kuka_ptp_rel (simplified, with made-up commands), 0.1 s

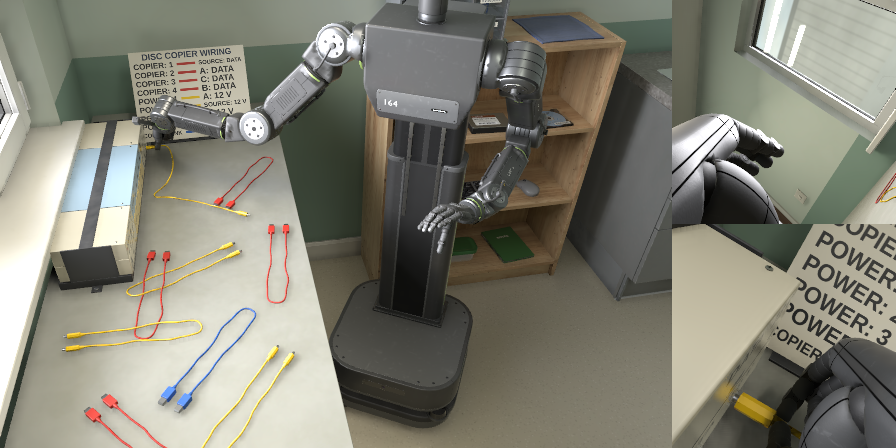R joints 13 35 90 59 -40 -64 69, 73 -800 836, 13 -21 -97, -86 -51 0, 0, tips 14 31 91, 16 44 92, 6 38 53, -8 36 47, -18 35 43. L joints -44 9 -6 128 -52 22 41, 336 104 936, 83 -28 -49, -37 40 -84, 81, tips 13 10 103, 18 -89 104, 3 -90 105, -11 -90 102, -24 -88 86. Torso joints 786. Base. Camera 1383 248 1783, -74 -26 -62, -34 94 1

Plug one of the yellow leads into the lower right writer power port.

R: PTP_REL {A1 0.00, A2 -0.03, A3 0.00, A4 0.07, A5 0.01, A6 -0.02, A7 -0.03}
R: GRIP(0.5)
